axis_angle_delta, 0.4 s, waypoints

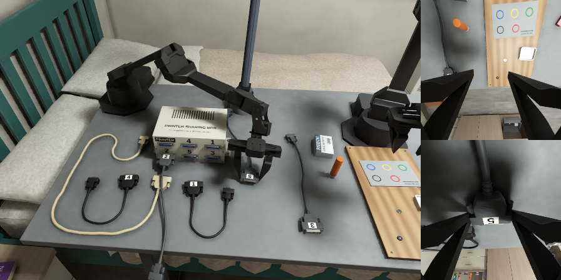R 358 78 20, 44 0 -90, -5 100 -2, 54. L 362 421 216, -1 1 -100, -8 100 1, 50. Camera 908 94 676, -71 -18 -69, -24 97 0

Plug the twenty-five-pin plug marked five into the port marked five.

right position: -1.2 -2.4 8.5; rotation: -0.24 0.97 -0.03 5.5; gripper: 4.4
left rotation: 0.75 -0.51 -0.42 0.1; gripper: 4.9
